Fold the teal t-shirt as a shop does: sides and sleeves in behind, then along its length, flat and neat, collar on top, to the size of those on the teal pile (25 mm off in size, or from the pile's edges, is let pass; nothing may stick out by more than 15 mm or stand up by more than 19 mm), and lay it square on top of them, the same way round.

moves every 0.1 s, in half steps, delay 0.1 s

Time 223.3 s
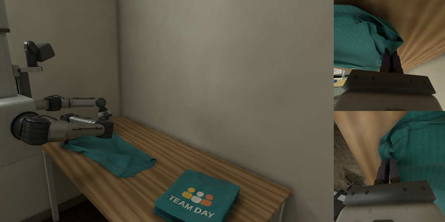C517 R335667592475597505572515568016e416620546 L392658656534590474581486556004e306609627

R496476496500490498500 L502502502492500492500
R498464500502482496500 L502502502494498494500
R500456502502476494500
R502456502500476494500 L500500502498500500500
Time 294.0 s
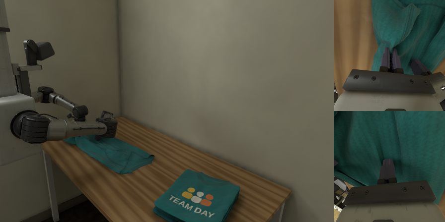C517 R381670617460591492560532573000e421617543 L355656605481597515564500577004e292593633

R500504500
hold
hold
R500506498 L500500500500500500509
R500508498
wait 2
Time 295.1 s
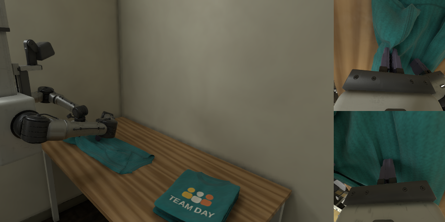C517 R381670618460591492560532573000e421617543 L355656604482597515564500577005e292593633

L493496484
L491494482
L491494478
L491494478
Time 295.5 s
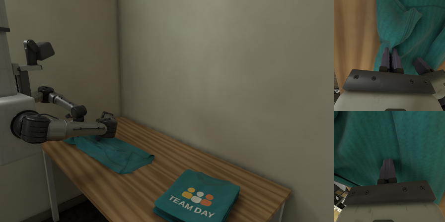C517 R381670618460591492560532573000e421617543 L353655600482597515564500577005e292593633

L491494478
L489494479
L491494480
L491494480
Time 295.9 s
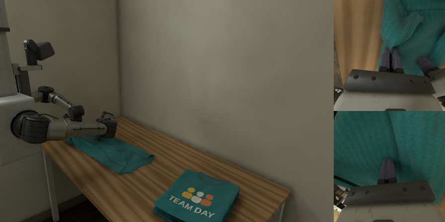C517 R381670618460591492560532573000e421617543 L352654596482597515564500577005e293593633

L491494478
L491494478
L491494482
L493496486
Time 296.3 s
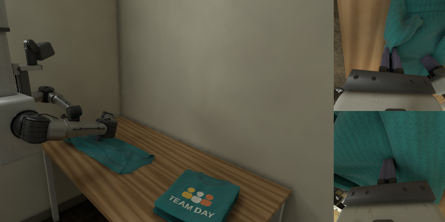C517 R381670618460591492560532573000e421617543 L350652592482597515564500577006e294593632

L495498488500500502509
L496498492
hold
L498500498498500500509
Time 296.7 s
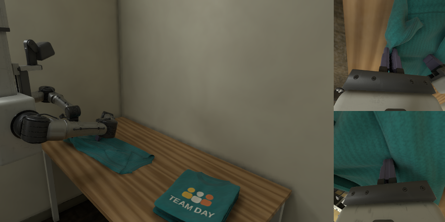C517 R381670618460591492560532573000e421617543 L349652590481597516564500577006e294593632

hold
L498500498500500500500
hold
hold
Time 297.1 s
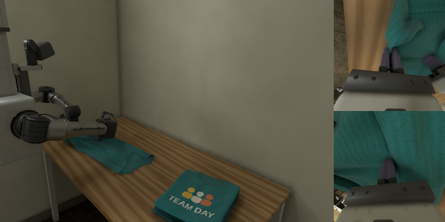C517 R381670618460591492560532573000e421617543 L349652590481597515564500577006e294593632

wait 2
L498498496
L496496494
L494494492
L493494490500500500509
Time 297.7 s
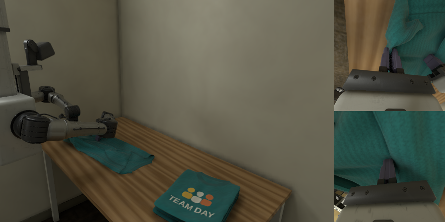C517 R381670618460591492560532573000e421617543 L349651589481597515564500577006e294592632

L493494490
L495494490500500500497
L497494490
L495494490e504490498
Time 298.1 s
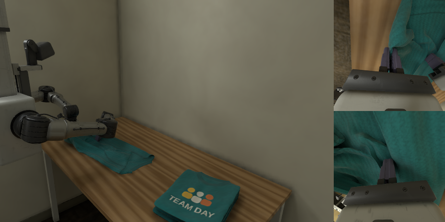C517 R381670618460591492560532573000e421617543 L347650587482597516564500577006e295592632

L494494492500500500509
L496496494500500500497
L498498496
hold
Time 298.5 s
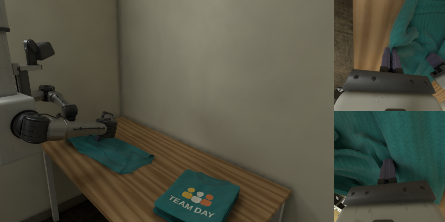C517 R381670618460591492560532573000e421617543 L347649586482597516564500577004e295590632

L498500498500500500509
hold
hold
L500500500
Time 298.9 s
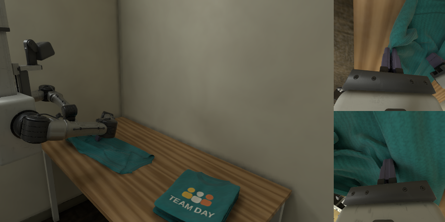C517 R381670618460591492560532573000e421617543 L347649586482597516564500577004e295590632

L500500500500500502509
hold
L500500498500500500500
hold
hold
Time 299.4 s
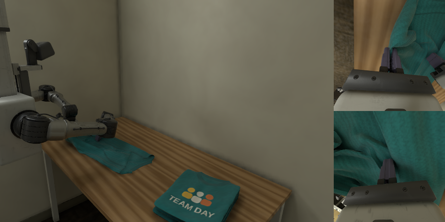C517 R381670618460591492560532573000e421617543 L347649586481597516564500577005e295590632

L500500500
hold
L500500500500500500505
R500504498
R500496498
R500480498
R500458498e512474501
R508448494e520466495 L500500502
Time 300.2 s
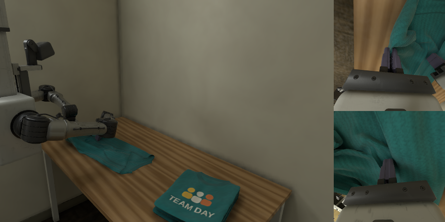C517 R381668617460591492560532573000e422614543 L347649586481597516564500577004e295590632

R519448489502500498500 L502498506
R533458478502500496500 L505498510
R546472468504500494500 L507498514498500500500
R554480461504500492500 L509498522
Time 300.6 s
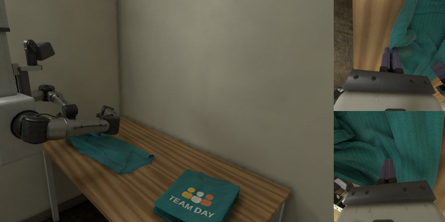C517 R386658614462592494561530573000e430609538 L347649587481597516564500577004e294590632

R558482459506498492500 L511498529498500498500
R558484459506498492500 L512500531
R558486459504500492500e545480450 L512502531500500498500
R558484457504500492500 L512504531502500496500
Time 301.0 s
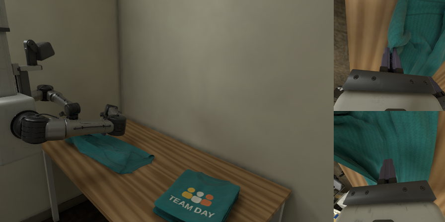C517 R398654605468595498562523575000e440606528 L350649593482597514564500577004e292590633

R558484457504500492500 L512506531504500494500
R558484459506500492500 L512510531506500494500
R558484459506500492500 L512512531506500494500
R558484459504500492500 L513514529506500494500
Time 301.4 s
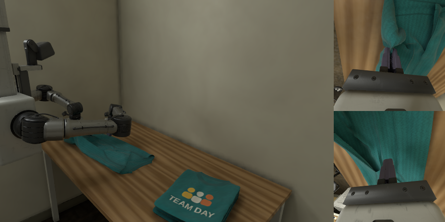C517 R412650595474596503564515576000e448603516 L353650600486597518564495577004e290591633

R558484459504498492500e529478449 L511516529506500492500
R558484459504498492500e527480447 L511520527506500492500
R558484459504500492500 L511522525506500494500
R558484459506500492500 L511522523506500494500
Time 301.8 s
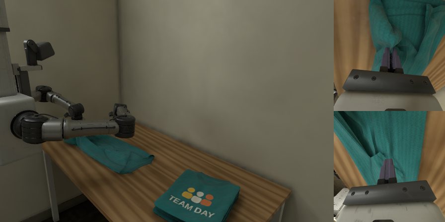C517 R424647587479598506564509577000e454600505 L355654606491597522563489577004e289593633

R558484459506500492500 L509524520508500492500
R554486461504500492500 L507524518508500494500
R548486464504500492500 L507520516506500494500
R537490472504500494500 L505514512504500496500
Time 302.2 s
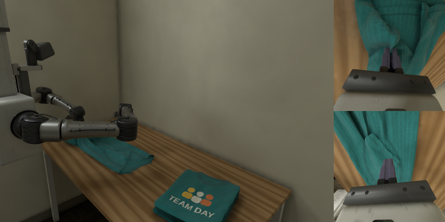C517 R435644578485598510564502577000e457598493 L357659610495596527563482576004e288595633

R525494483502500496500 L504510508
R512498493 L502506504502500498500
R504498498
hold
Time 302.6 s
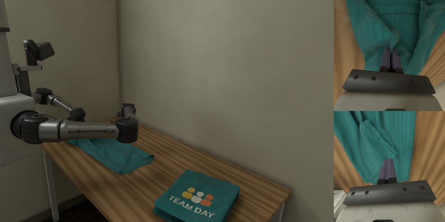C517 R439643576486598511564500577000e458598490 L358661611497596528562480575004e288596633

hold
R500500498
R502500494500502500500 L500500502
R503500488498506498500 L502500504
R505500476496512498500e505488478 L504502508
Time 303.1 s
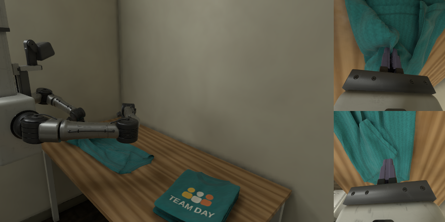C517 R439643575487598511565500576000e458597489 L358661611497596528562480575004e288596633

R508500466496516498500 L505504510e502494500
R512500455494520496500 L507506514502500498500
R513500449494524496500 L511506515
R513502447492526496500 L507510514502500498500
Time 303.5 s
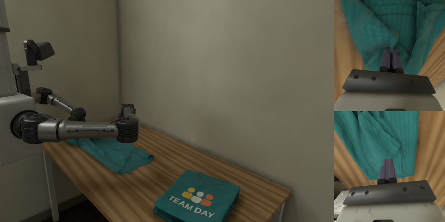C517 R441643567491599509574501567000e460595481 L359661614497596529562479575004e289596633

R513500447492526496500 L507508512
R513500449494524496500 L507510512502500498500
R513500449494524496500 L507512512502500498500
R513500447492526496500 L505512510502500498500
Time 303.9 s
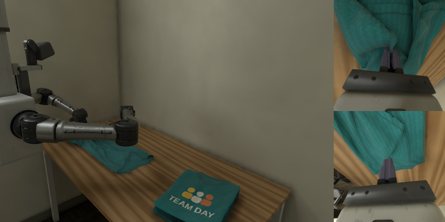C517 R444643556495600506585501553000e460594472 L361664616498595530562477575004e289597633

R513500447492526496500 L506514508
R510500452494522496500 L504514508502500498500
R510500458494518498500 L504512506
R505500472496514498500 L502508504502500500500
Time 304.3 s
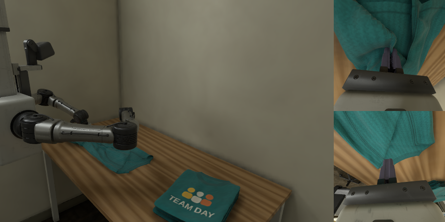C517 R446643545499600502593500537000e460594463 L362666618499595531562476575004e289599633

R503500482498508498500 L502504502
R502500492498504500500 L502502502
hold
hold
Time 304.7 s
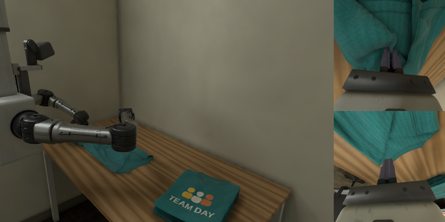C517 R447643542500600500595500531000e460594461 L362667619499595532562476575004e290599633

hold
L498496498
L494492494
L491484488500500502500
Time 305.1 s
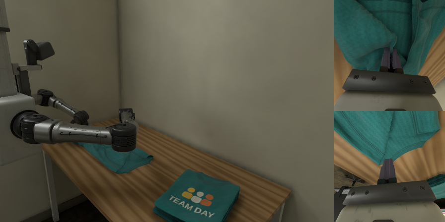C517 R447643542500600500595500531000e460594461 L362667618499595532562476575004e289599633

L487478479498500504500
L485472473498500504500
L482470469498500504500
L480470467496498506500
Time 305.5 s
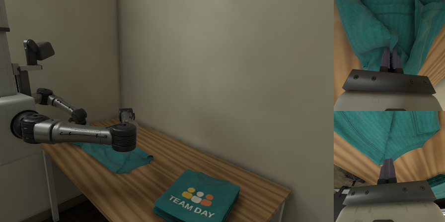C517 R447643542500600500595500531000e460594461 L358661613497595530563478575004e289596633

L480472465496498506500
L480476463
L478480461498500504500e504482500
L476484459496500506500e508484498
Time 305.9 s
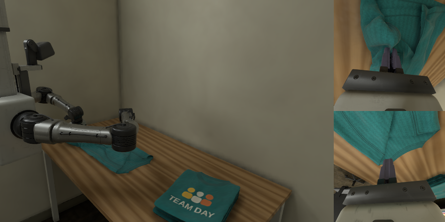C517 R447643542500600500595500531000e460594461 L353655604493596528563482576004e289593633

L476488459496500506500e510494497
L476494459498500506500
L474500459500500508500
L472506461500498508500
